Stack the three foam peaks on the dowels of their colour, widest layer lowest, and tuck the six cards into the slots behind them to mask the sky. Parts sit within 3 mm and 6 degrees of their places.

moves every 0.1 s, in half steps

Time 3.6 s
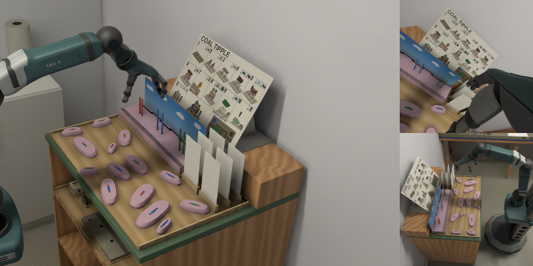C533 R472704619500600501589500546096t515488623i521606624m504606625e373678562

hold
R500498500
R500492500e500492500
R500484500e500482500
R500476500e500474500
R500468500e500468500
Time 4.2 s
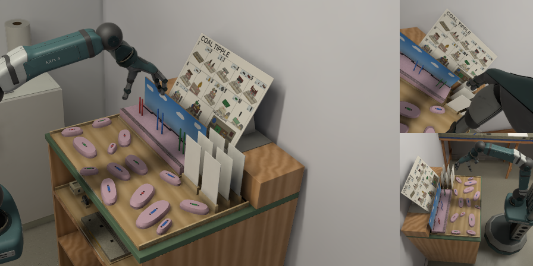C533 R472700619500600501589500546096t515488623i521606624m504606625e373675562

R500462500e500462500
R500456500e500458500
R500448500e502458501
R500448500e503458502
R500456500e500458500
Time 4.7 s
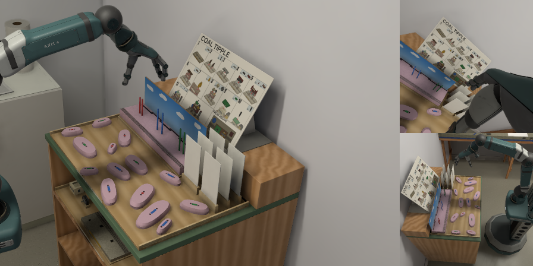C533 R472688619500600501589500546096t515488623i521606624m504606625e374664562

R501458498e500458500
R501458498e500458500
R500458500e500458500
R500460500e498458499
R500460500e500458500
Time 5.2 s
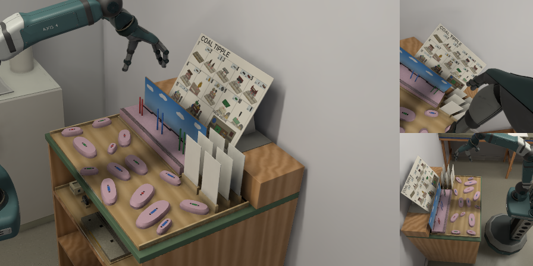C533 R472676619500600501589500546096t515488623i521606624m504606625e374652562

R500456500e500458500
R500458500e500458500
R500460500e498458499
R500458500e500458500
R500458500e500458500
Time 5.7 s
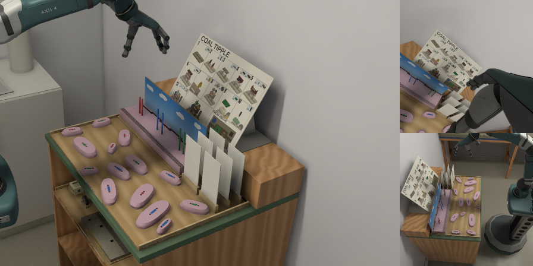C533 R472665619500600501589500546096t515488623i521606624m504606625e374641562

R500458500e500458500
R500458500e500458500
R500456500e500458500
R500458500e500458500
R500458500e500458500
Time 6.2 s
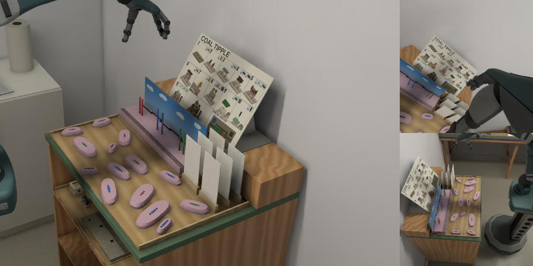C533 R472653619500600501589500546096t515488623i521606624m504606625e374630562

R500462500e498458499
R500460500e498458499
R500458500e500458500
R500456500e500458500
R501456498e500458500
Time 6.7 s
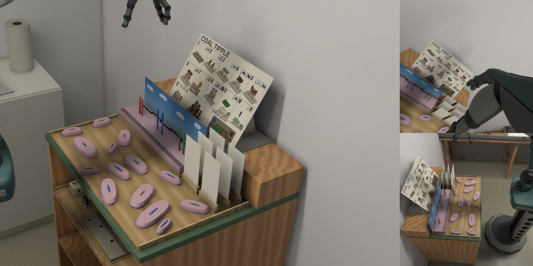C533 R472642619500600501589500546096t515488623i521606624m504606625e374618562

R501458498e500458500
R500460500e500458500
R500460500e498458499
R500458500e500458500
R500458500e500458500
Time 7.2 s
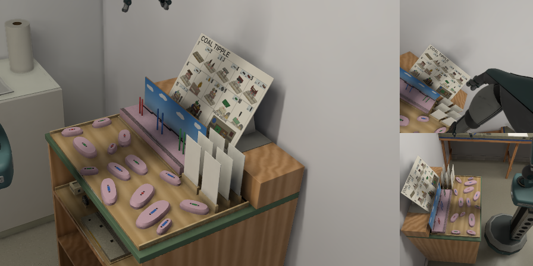C533 R472631619500600501589500546096t515488623i521606624m504606625e374607562

R500464500e498458499
R500472500e497460498
R498480499e497470498
R498488499e498486499
R500494500
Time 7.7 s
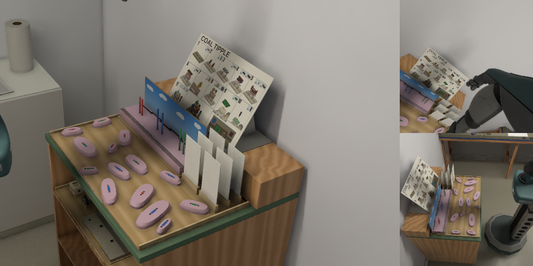C533 R472624619500600501589500546096t515488623i521606624m504606625e373598562

hold
hold
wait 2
Ri499500500m500490500
Ri497500500m500466493
Ri495500500m501445471
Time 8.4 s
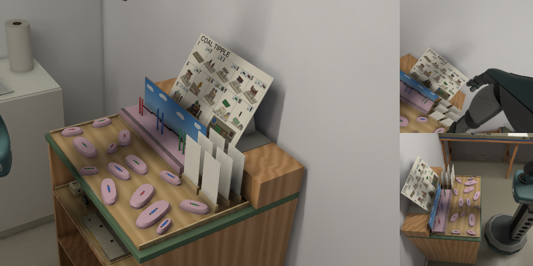C533 R472624619500600501589500546096t515488623i520606624m504594625e373598562

Ri495500500m502450457
Rm502471460
hold
hold
Rm500500495
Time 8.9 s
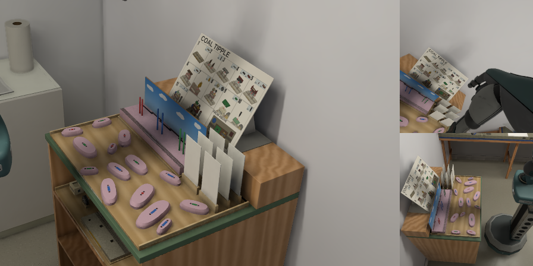C533 R472624619500600501589500546072t515488623i515605624m506544578e373598562

Rm500500496
hold
hold
hold
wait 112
R502532494503506502500t500504501i500492501
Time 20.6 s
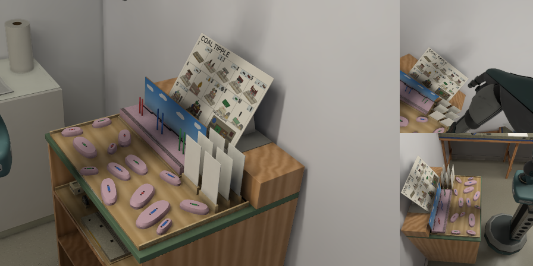C533 R472624619500600501589500546072t515488623i515605624m506544574e373598562

R501568488508514503500t500512502i500490502
R501598483512522504500t500511501i500491501
R502616478515526504500t500506500i500493500
R503626477515526504500t500503500
R503628477515526504500i500498500
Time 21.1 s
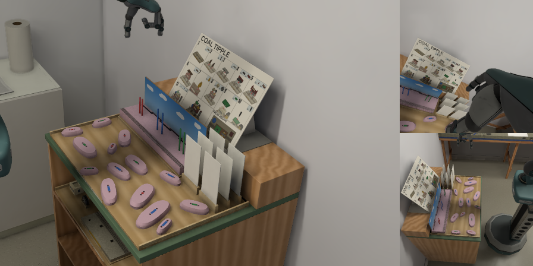C533 R472654614497599514597499526054t515499624i515592625m506544574e367598558

R503628477516526502500t500507501i500494501m500500499
R503628477516526502500t500502500i499500500m501500500
R503630477516524502500i500501500m500500501
R503630477516524500500m500500501
R501628476516522500500
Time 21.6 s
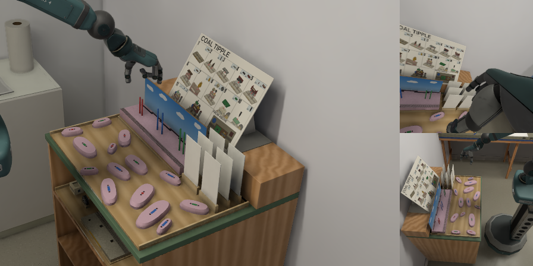C533 R473689610500596529600499503051t515502625i515592625m506544575e371598559

R501628476516522500500
R501628476517522498500
R501630476517522498500
R501630476515520497500
R503628477517520495500
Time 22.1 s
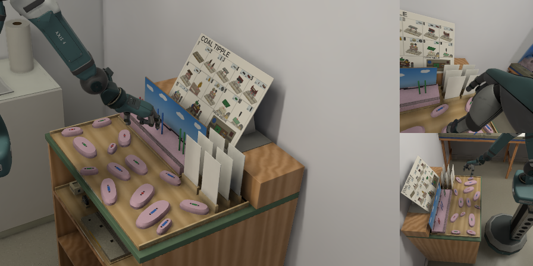C533 R473724604508590542599499483051t515501625i515592625m506544575e391603566

R503628477517518495500
R501628476515518494500
R500630477515518494500
R500630477515516494500
R500628477515516494500
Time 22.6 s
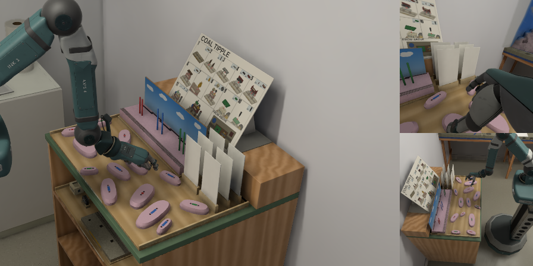C533 R473755600519583552595498469051t515501625i515592625m506544575e424626575

R502622478515516494500
R500600484509510495500
R499572489505506497500
R499538494
hold
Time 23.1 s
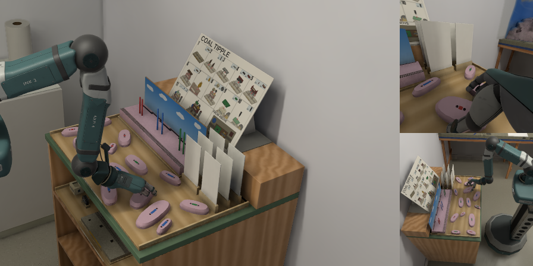C533 R473778597526578557592497461051t515501625i515592625m506544575e439652577

hold
hold
hold
R500518500t500504500i500495500
R498534499
R500532500i500495500
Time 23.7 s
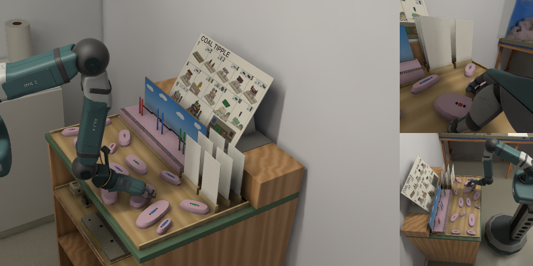C533 R473782596526578556592497461047t515504625i515588625m506544575e440656578

R501520498t500504500i500495500
Rt500504500i500495500
Ri499495500
Rt499504500i500495500
R501502498t499504500i500495500
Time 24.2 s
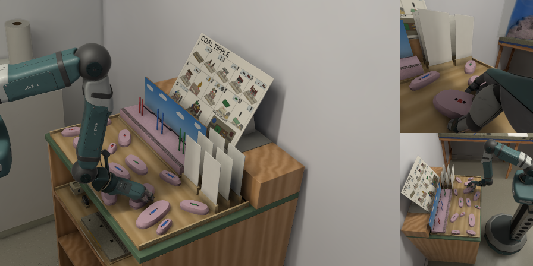C533 R473784596526578556592498461042t516506625i515581625m506544575e441658578

Rt499504500i500495500
R503502500497498500500t499504500i500495500
R504500501485490503500t499500500i500499500
R507500501471478508500t499505500i500496500m500500499
R507498501463470512500t498509500i501493499m500500497
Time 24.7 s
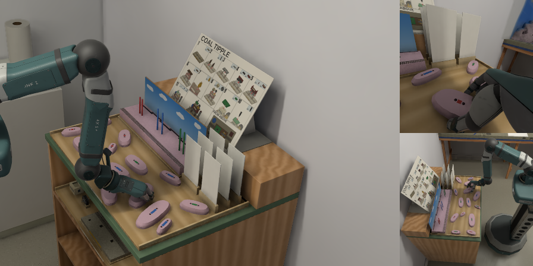C533 R473784597521583552594497466040t518506625i515578625m506544575e440654578

R506498502460466509500t495512500i501490499
R506498505461462505500m500500497
R505498507462460503500t494512499i501490498m500500497
R503500505466462501500m500500497
R503500502473466499500t494512499i501489498m500500497
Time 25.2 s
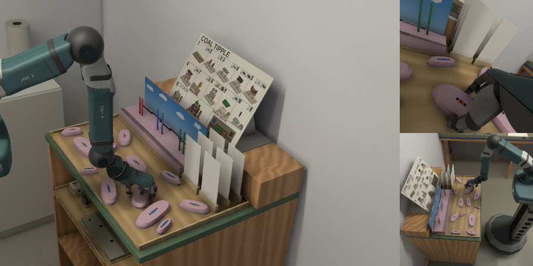C533 R474784597502598521600497503037t518508625i515577625m506544570e436646579

R502502501483478499500i501489499m500500497
R500502500
Rm500500497
hold
R500496500t498513499i501486498m500500497
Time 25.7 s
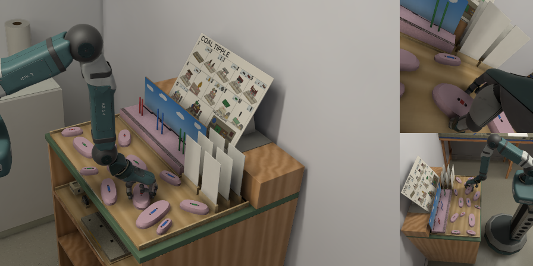C533 R474784597500599514599498513037t516508624i515577625m506544566e436645579

R499472502t499519498i502481496m500501498
R497448513501498498500t501519498m500501498
R494448553501488498500t502520498i502480496
R487460597503480500500
R485468623504478501500
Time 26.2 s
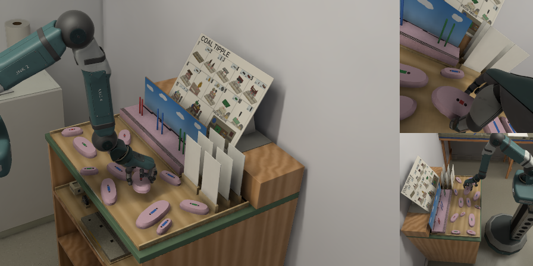C533 R473774607500599515598497521037t514509624i515576625m506545563e429637583

R481472630503478502500
R483470632504478501500
R482470633504478501500
R481472635504480501500
R480472632503480502500
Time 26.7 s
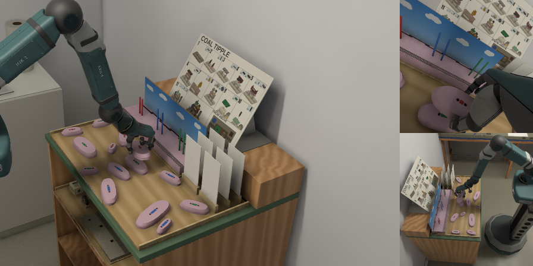C533 R469767639496598517592497538037t514509624i515576625m506545563e419634598

R480472632503482502500
R480472632504484501500
R480472632504486501500t503521498
R480470632504486501500
R480470632504486501500
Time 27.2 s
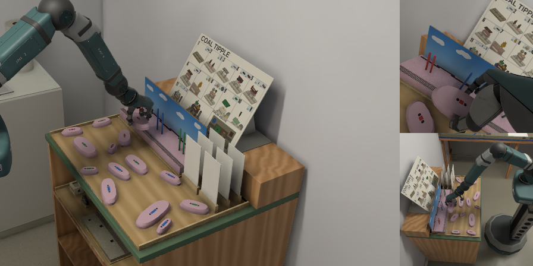C533 R464758677490598519584498554037t516509624i515576625m506545563e411638610

R481472630504488501500
R483474629503490502500
R486476624503490502500
R504492595
R519508560
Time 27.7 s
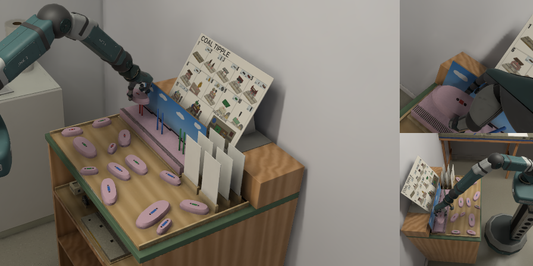C533 R461753709487597520579498561037t516509624i515576625m506545563e408650620

R518512529
hold
R502500501
hold
hold
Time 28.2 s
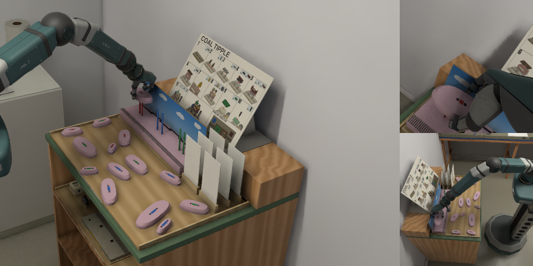C533 R464754713487597520579498561037t516509624i515576625m506545563e409655622

hold
hold
R500504500502502501500
R500508500
R501512498502502501500
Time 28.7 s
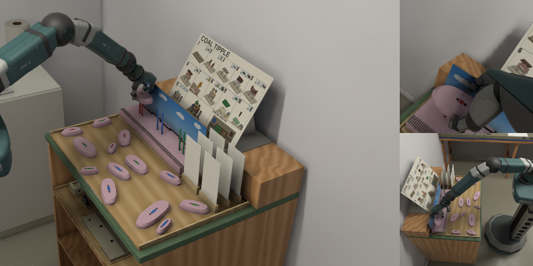C533 R464755713487597521580498561037t516509624i515576625m506545563e409656622

R501512498t501520498i502481496
R501514498503504502500
R501516498502506504500
R501514498502504504500
hold
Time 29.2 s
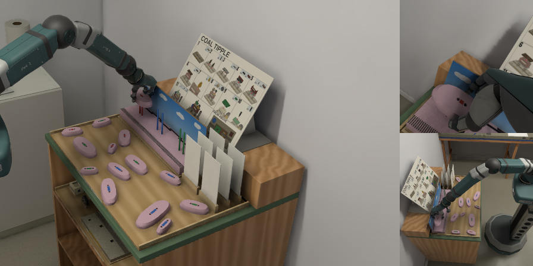C533 R464758713485596524582498558037t516509624i515576625m506545563e409657623

R500504500500500500500
hold
R501506498
R500522500498498499500
R500542500496496499500
R500552500496496499500
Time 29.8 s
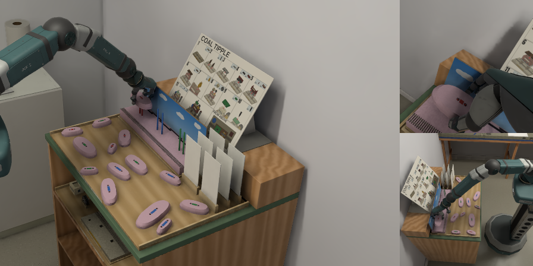C533 R464761713486596522581498559037t516509624i515576625m506545563e410660623

R500554500496496499500
R500552500496496499500
R500548500496496499500
R500538500
R500528500
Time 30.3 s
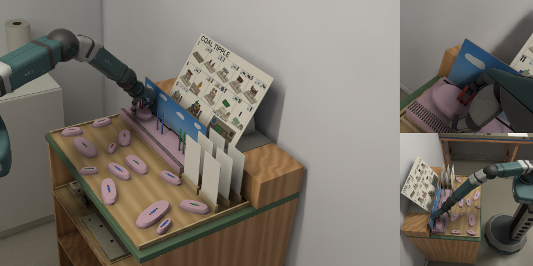C533 R464772714486597520579499561037t517509624i515576625m506545563e411669625

R500518500
hold
Rt499519498i502482497
hold
Rt499515499i501486498
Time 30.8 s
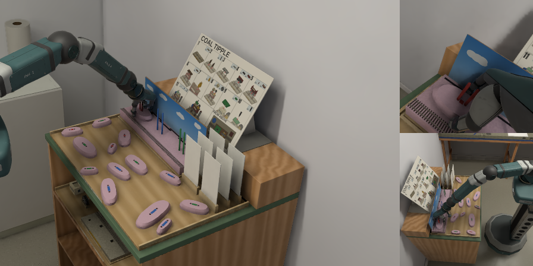C533 R464774714486597520579499561037t516509624i515576625m506545563e411671625

R500500500t500505500i500495499
R500492500t500499500i500501500
R498466499t500497500i500503500
R498434499t500495500i500504500
R495406496t499491500i500516500m500499505
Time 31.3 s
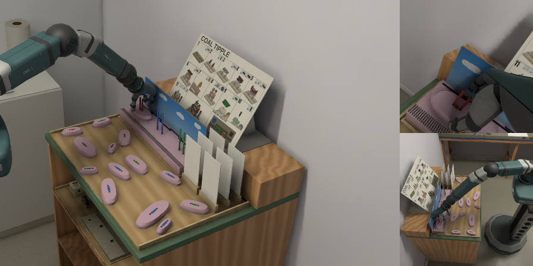C533 R464765713486597519579499561042t516505624i515580625m506545563e410665624

R489400491t499495500i500518499m500498507
R460432466500498500500t499498500i501513499m500498508
R428474436502500501500i501503500m500500506
R412510418503500502500i500498501m500501504
R408530413503500502500
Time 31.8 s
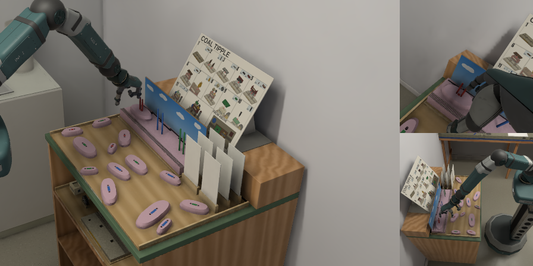C533 R451754701486597521579498562052t515501624i515594625m506543573e404642618

R411544412503500502500i500498500m500500502
R413548414503500502500m500500501
R413550414503498502500
R414550415
R417552415502498501500
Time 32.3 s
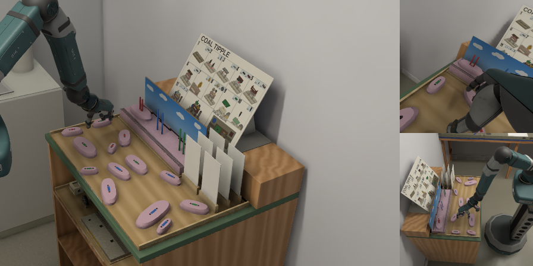C533 R425768676484596525578497562051t515501624i515592625m506543574e399636617

R423552419503498502500
R442550441
R463544466
R483528486499498502500
R495510496
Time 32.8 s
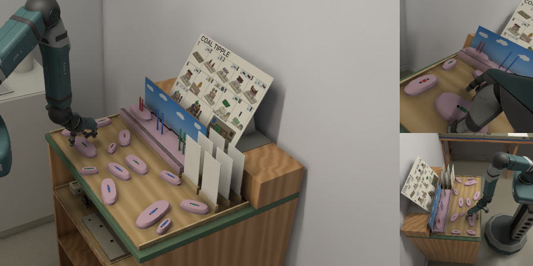C533 R414778664483595526577497563051t515501624i515592625m506543574e399642621

hold
R500500500500500500500
R500502500t500505500i500495500
R500516500
R500530500i500495500
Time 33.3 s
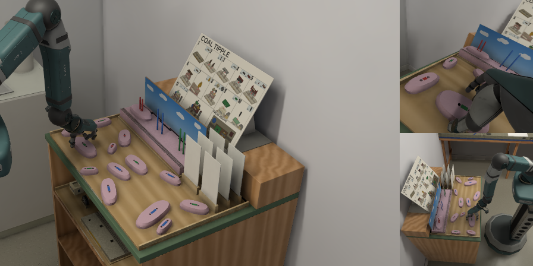C533 R414780664482595526577497563045t515505624i515588625m506543574e399644622

R502530501t500504500i500495500
R500522500t500504500i500495500
R500510500t500504500i500495500
Rt500504500i500495500
R502504501t500504500i500495500
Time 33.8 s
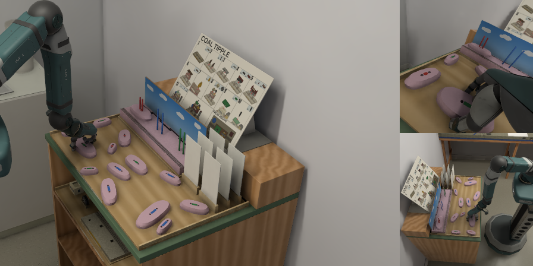C533 R414784664482595525577498563039t515508624i515581625m506543574e400648624

Ri500495500
Rt501500500i500499500
R503504500500498497500t501504500i500497500
R500504500492484491500t501508500i501493499m500500497
R498502503484470482500t500512500i500490499
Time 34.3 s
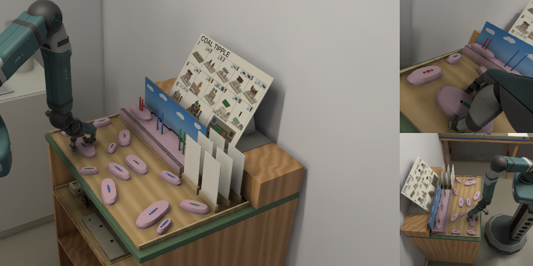C533 R414784664485597519572498569037t518509624i516578625m506544573e400647624

R496502502480460477500i501491499m500500497
R496502499481456472500t496513499i501490499m500500497
R496502499482454471500t494512499i501489499m500500497
R496502499483454469500m500500497
R494504498488456470500t495511499m500500497
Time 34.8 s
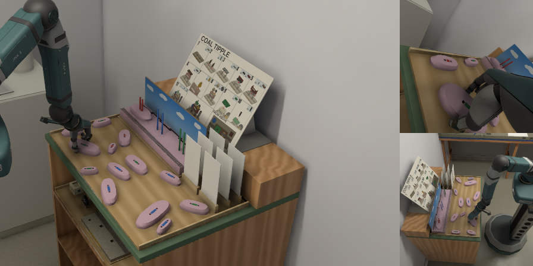C533 R414784664506600501539497592036t517511624i515579625m506544568e397645624

R494504498490462474500
R497504498495476483500t496510499m500500497
hold
Rm500500497
hold
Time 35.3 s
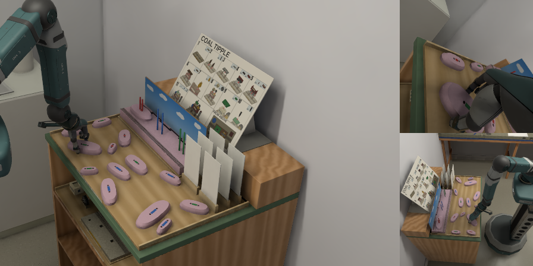C533 R413784664516599499525497597036t516511624i515579625m506544565e396645625

R501500498t497512499i502485498m500501498
R501478498t497518498i502480496
R508452499500502500500t499518498
R541444494500512503500t501520498i502480496
R577450489500522503500t503520498
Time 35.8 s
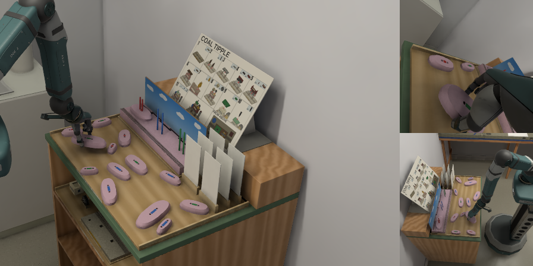C533 R419775663515599498531497595035t512511624i516577625m506545563e396638620

R602458486502528504500
R614460485502530504500
R618458483502530504500
R619458481502530504500
R620460480502528504500
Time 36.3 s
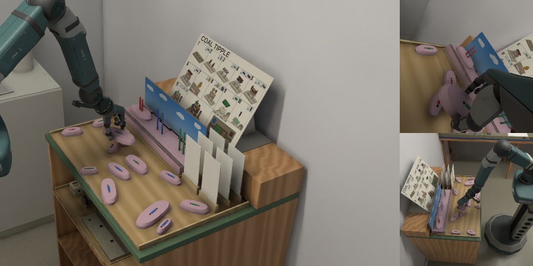C533 R449764659509600497556498583035t513511624i516577625m506545563e406632608

R619460481505528504500
R619460481505528504500
R619460481505526504500
R617460480503524502500t503520498
R617460480503522502500
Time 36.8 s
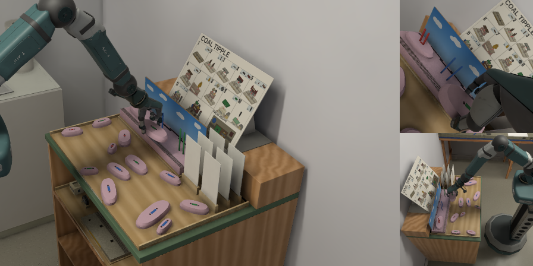C533 R480753655505600499574497567035t513511624i516577625m506545563e415632600

R616462482503522502500
R610468487503520502500
R587488500504514501500
R559506509
R529510508t503520497
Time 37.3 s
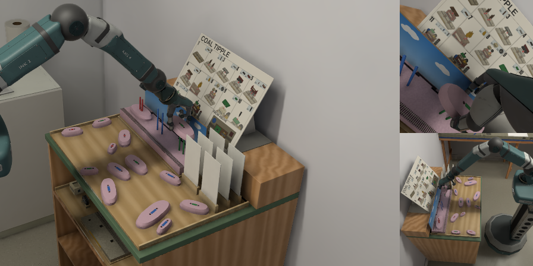C533 R502749654503600501582497557035t514511624i516577625m506545563e423639597

R510504503
R501500498500500500500
hold
R500500500
hold
hold
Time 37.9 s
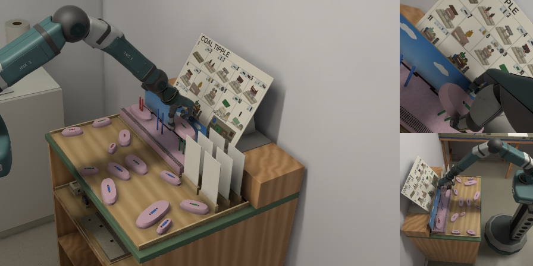C533 R503749655503600500582497557035t515511624i516577625m506545563e424640597

R499500492511512499500
R498500483520522498500
R498502480521520496500
R497506485515516497500
R499508492508508499500
